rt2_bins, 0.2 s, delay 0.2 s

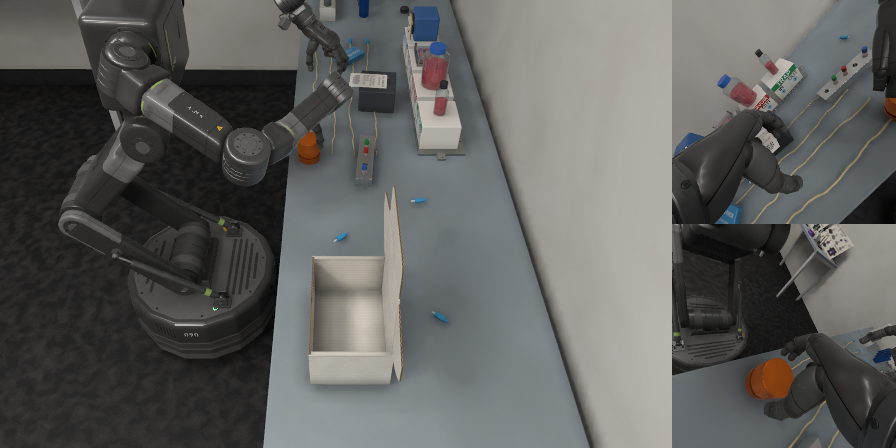R 410 -63 74, 5 5 -100, -66 75 0, 78, tips 15 0 124, 24 93 126, 6 93 125, -10 41 63, -21 39 57. L 454 153 152, 0 0 -100, -97 26 0, 70, tips 15 -4 125, 24 -89 126, 6 -89 125, -10 -40 66, -21 -39 59. Base. Camera 476 -1303 1018, 1 69 -72, 100 0 0

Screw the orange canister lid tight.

0 128 128 128 128 128 128 49 128 128 128 128 128 128 128 128 128 128 128 129 128 128 128 128 128 128 128 128 128 70 128 128 128 128 128 128 128 128 128 128 128 128 128 128 128 128 128 128
